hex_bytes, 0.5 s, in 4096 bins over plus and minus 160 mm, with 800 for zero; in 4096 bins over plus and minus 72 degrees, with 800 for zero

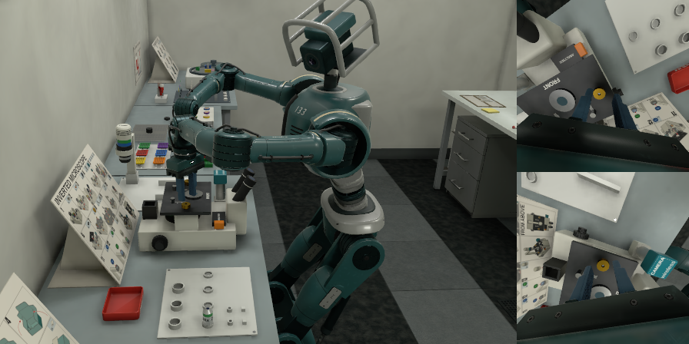R -214 654 1543, -1 100 0, 80 1 60, 36. L -190 650 1355, 2 100 0, -59 1 -81, 36. Base. Camera 847, 1 39 92, 100 -3 0

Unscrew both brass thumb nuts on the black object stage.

7947E98297FE804824ACA7CC7DC8298037F6855AD1800800800
